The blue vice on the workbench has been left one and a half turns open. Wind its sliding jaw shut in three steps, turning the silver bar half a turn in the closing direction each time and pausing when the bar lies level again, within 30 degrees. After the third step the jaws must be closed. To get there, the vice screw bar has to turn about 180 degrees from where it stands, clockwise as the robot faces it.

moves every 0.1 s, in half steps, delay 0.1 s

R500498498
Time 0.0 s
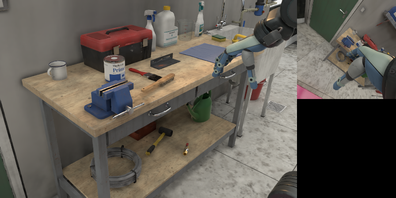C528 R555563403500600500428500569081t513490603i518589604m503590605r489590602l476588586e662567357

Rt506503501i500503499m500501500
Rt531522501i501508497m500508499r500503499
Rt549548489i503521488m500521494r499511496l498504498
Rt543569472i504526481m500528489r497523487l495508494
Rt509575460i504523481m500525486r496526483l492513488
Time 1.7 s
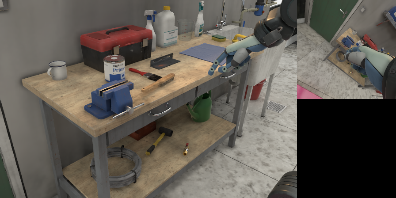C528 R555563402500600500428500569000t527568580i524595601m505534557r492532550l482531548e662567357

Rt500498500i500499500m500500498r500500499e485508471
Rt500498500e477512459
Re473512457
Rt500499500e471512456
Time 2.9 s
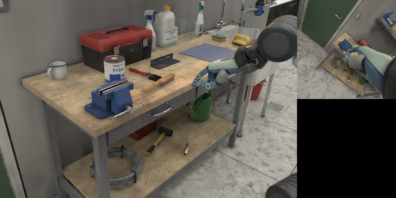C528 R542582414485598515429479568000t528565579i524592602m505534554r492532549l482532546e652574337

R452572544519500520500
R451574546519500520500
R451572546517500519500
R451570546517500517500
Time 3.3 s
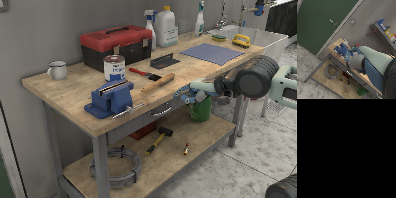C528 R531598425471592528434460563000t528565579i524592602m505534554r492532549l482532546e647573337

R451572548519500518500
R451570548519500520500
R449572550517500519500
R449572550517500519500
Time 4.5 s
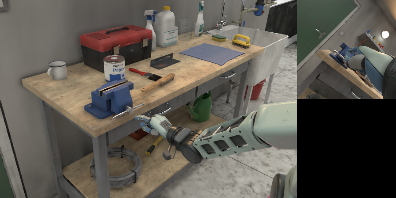C528 R499639455443560556457420542000t528565579i524592602m505534554r492532549l482532546e580566355

R452558544516498515500e329598488
R466548535510500512500
R487520516
hold
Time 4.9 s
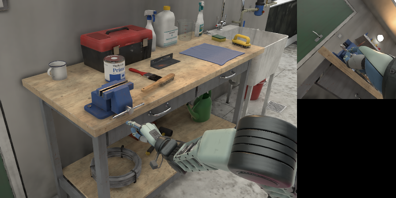C528 R490650463438550560464414535000t528565579i524592602m505534554r492532549l482532546e555581354

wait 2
R502498498
hold
R504496499
hold
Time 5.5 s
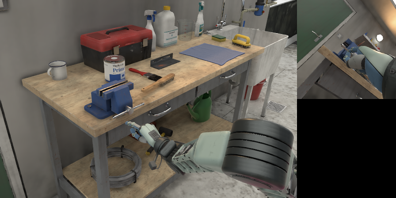C528 R490650463438550560464414535000t528565579i524592602m505534554r492532549l482532546e555580354

R502496498
hold
hold
R477504514
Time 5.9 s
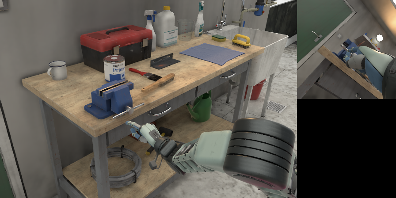C528 R490649463438550560464414535000t528565579i524592602m505534554r492532549l482532546e556580353

R454508531
R453502534
R465492528502498500500
R481482517
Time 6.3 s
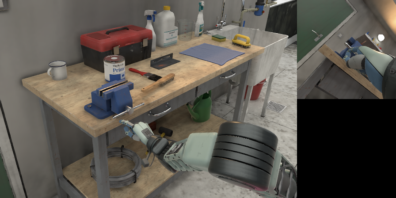C528 R482650469438550560464414535000t528565579i524592602m505534554r492532549l482532546e548584357

R491472505
R500458502
R505446505e543460512
R516438515i500505499
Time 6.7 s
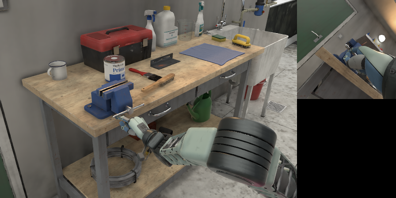C528 R480644470437550560463413534000t528565579i524586604m505534554r492532549l482532546e553579359

R526440527
R536450537i500507498
R543462544i499508497
R547480547498502502500i498508497
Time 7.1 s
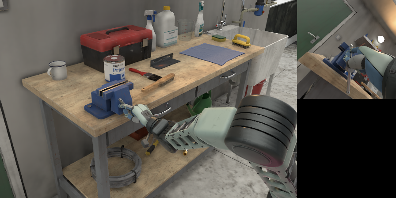C528 R485633476437550560463413534000t528565579i526586604m505534554r492532549l482532546e561571366

R550498549i498508497
R549514547i497508497
R541528542i497506497
R533538532i496503499
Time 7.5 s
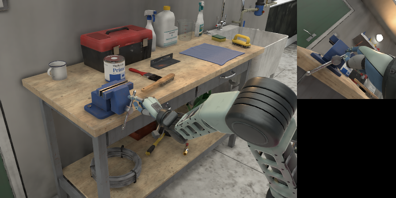C528 R494634486438550560464413534000t528565579i528597600m505534554r492532549l482532546e559569375

R524540525i495502499
R518536515i494499501
R511530508i494497502
R506518503i496496502
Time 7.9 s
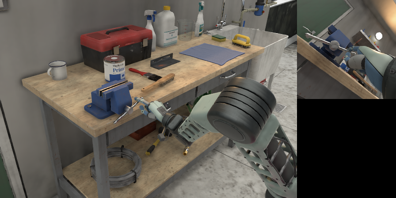C528 R498642491437550560464413534000t528565579i524602597m505534554r492532549l482532546e551573379

Ri497494503
Ri498493503
Ri498493503
Ri499493503
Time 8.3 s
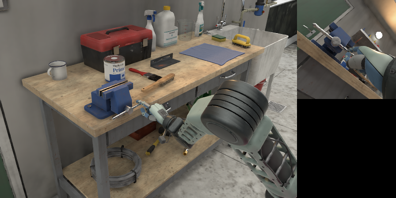C528 R498643491438550560464413535000t528565579i522598599m505534554r492532549l482532546e550573379

R502494498i499494503
R500488498i500494503
R500490498i500493503
Ri502495502
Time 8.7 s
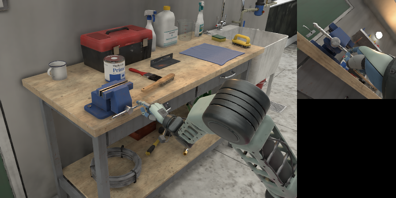C528 R498642491438550560464413535000t528565579i521592602m505534554r492532549l482532546e552573379

Ri502499500
hold
Ri502500500
Ri502500500
Ri502500500
Ri502500500
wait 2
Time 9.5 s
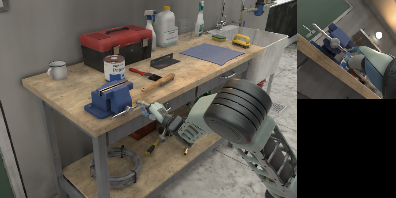C528 R498642491438550560464413535000t528565579i525592602m505534554r492532549l482532546e552573379

hold
R502514500i500500499
R502532500i499500499
R499546496
R492554488i499494503
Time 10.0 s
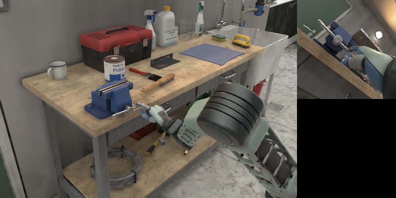C528 R498647491438550560464413535000t528565579i525598599m505534554r492532549l482532546e548575380

R479554478i499492504e457542492
R469548468
R461536459i501490504
R455522454i502490504
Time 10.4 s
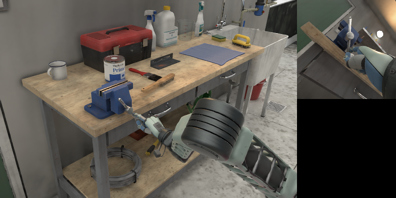C528 R492658485438550560465413535000t528565579i522597600m505534554r492532549l482532546e538585375

R451504453i502491504
R451490453e519498459
R459474458i503496502
R465464466i504498501
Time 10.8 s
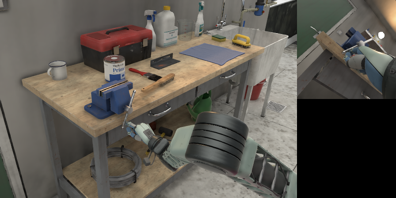C528 R483657476438550560465413536000t528565579i521587604m505534554r492532549l482532546e542585367

R474460473i504499500
R481460480i505502499
R490466490i505504499
R495476493i504506498
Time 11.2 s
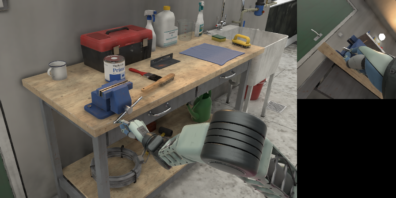C528 R479650472438550560464414535000t528565579i524583605m505534554r492532549l482532546e548581363

R499484496i503506498
R500492498i502506498
Ri502506498
Ri501505498
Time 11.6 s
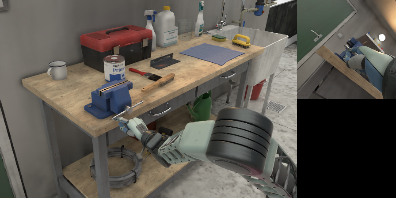C528 R478648471438550560464413535000t528565579i527588604m505534554r492532549l482532546e549580363

Ri501505497
R502502500i500505497
R504506501i500507497
R504506501
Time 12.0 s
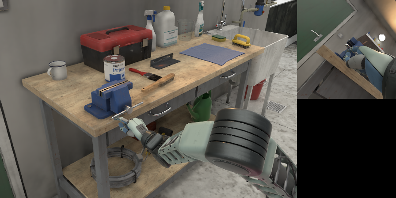C528 R479649471438550560464413535000t528565579i527593601m505534554r492532549l482532546e548581363

Ri498502500
Ri497498501
Ri498497502
hold
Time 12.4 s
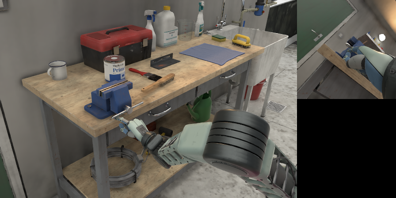C528 R479650472438550560464413535000t528565579i525594601m505534554r492532549l482532546e548581363

hold
hold
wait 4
R500478498e517482505
R498456498
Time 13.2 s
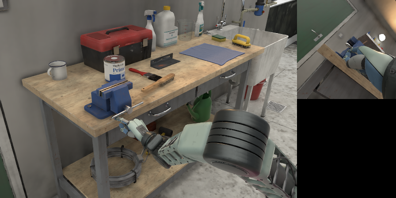C528 R479648471438550560464413535000t528565579i524592603m505534554r492532549l482532546e550580363

R505444505i500499500
R512438512i500504498
R524440525
R535448534i499508497
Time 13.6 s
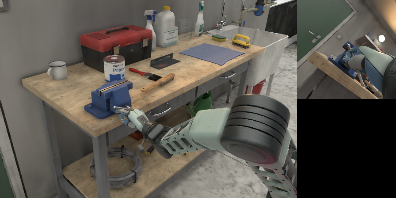C528 R480638473438550560464414535000t528565579i525583605m505534554r492532549l482532546e557574365

R541462542i499509497
R547478547i498509497e526470549
R550496549i498509496
R548512549i497510496
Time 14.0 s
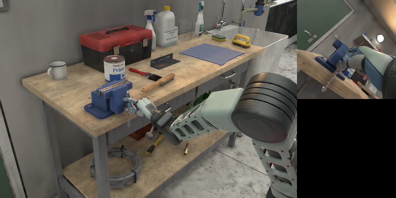C528 R489632483438550560463413534000t528565579i527592602m505534554r492532549l482532546e564566375

R543528544i496507497
R535536534i495505498
R526540525
R518538515i494499501
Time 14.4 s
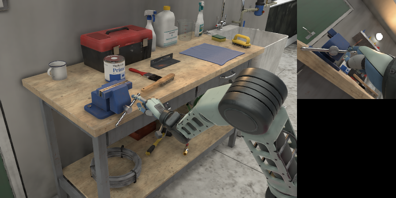C528 R496639491437550560464413534000t528565579i526602597m505534554r492532549l482532546e557568382

R512534510i495496502
R507528505i496494504
R504524501i497493504
R502518500i498492504
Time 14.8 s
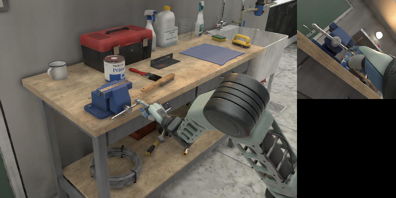C528 R497645492438550560464413534000t528565579i522601598m505534554r492532549l482532546e551572383

R502512500i498492504
Ri499490505
Ri499488506
Ri499486507
R502502498i499485507
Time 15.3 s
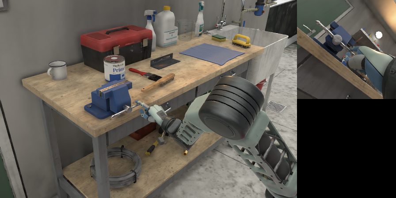C528 R498646492437549560465413534000t528565579i523603597m505534554r492532549l482532546e550573384

R508492491i499484507
R516478480i500484507
R535462463i500484506e580450486
R549450450i500484505
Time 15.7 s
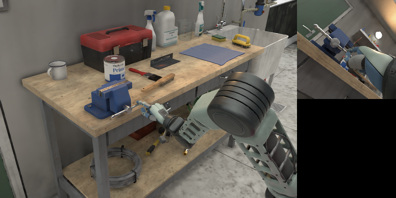C528 R501641488438550560464413535000t528565579i523589603m505534554r492532549l482532546e559567381

R547448453i501496501
R537452464i502506498e618448500
R534454469i501508498e604462496
R533452471i501507498e571488454
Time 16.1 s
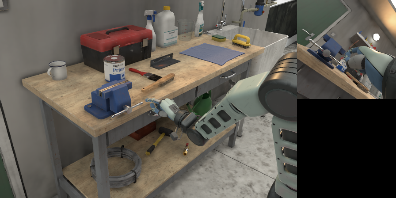C528 R510630480438550560464413535000t528565579i524589603m505534554r492532549l482532546e584556379

R530446469e536514409
R530438469i500502499e530524396
R532426469e546524400
R531420471e556524412
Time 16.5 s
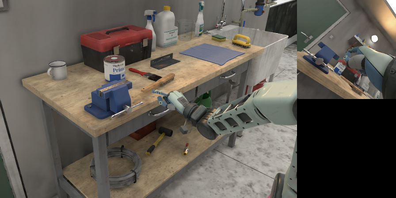C528 R517617474438550560464414535000t528565579i524592602m505534554r492532549l482532546e594560359

R522448481e537514450
Re511506484
R502496500
hold
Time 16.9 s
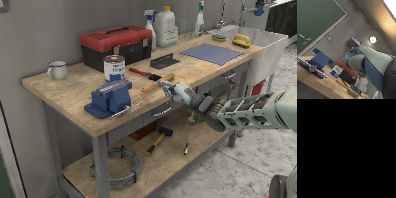C528 R519610471438550560464413535000t528565579i524592602m505534554r492532549l482532546e599561353

hold
hold
R500498500
hold
R500500500
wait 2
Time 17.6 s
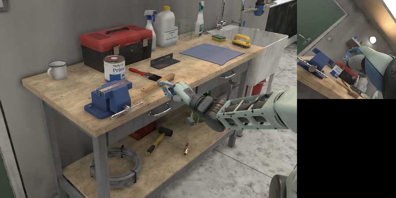C528 R519611471438550560464413535000t528565579i524592602m505534554r492532549l482532546e598561353

hold
Rt500499502
Rt499487513i498499501m500499510r500498504l500500501
Rt494460526i496498502m499508534r500499524l501496511
Rt488437523i495497502m499535548r498522548l500504533
Rt488440511i496497501m498555539r497554547l497533543
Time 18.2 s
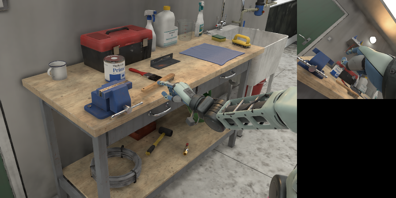C528 R519611471438550560464413535022t523532604i520591604m504540588r492530575l481527560e598561353

Rt490459500i497498501m499548518r498554528l495560527
Rt494479496r500536506l496549508
Rm500510499r500515498l497524496
Rt499497499r500508499l499509496
